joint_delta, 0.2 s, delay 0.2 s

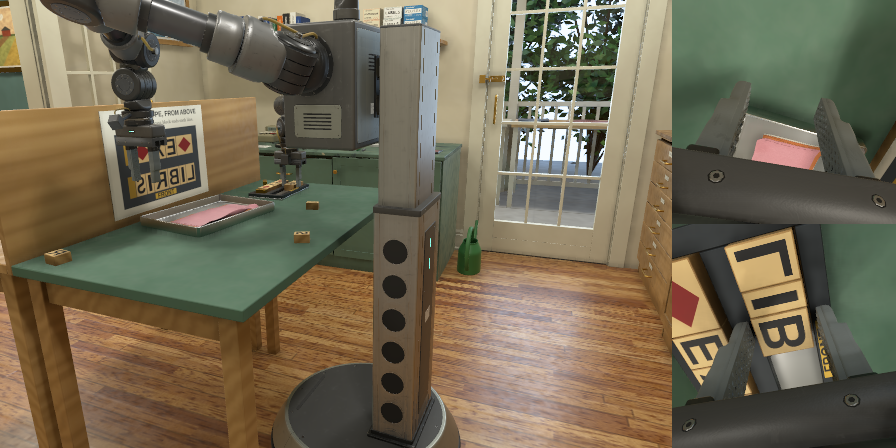R joints 95 53 -123 110 -62 -7 -128, 448 -385 31, 0 0 -100, -100 -5 0, 49. L joints 120 46 -125 126 -68 8 76, 430 320 182, 0 0 -100, 100 1 0, 51. Torso joints 741. Base. Camera -444 1141 384, 40 -87 -28, -91 -42 -1

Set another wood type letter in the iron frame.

R524509509517479518514500 L500501500501500500500500
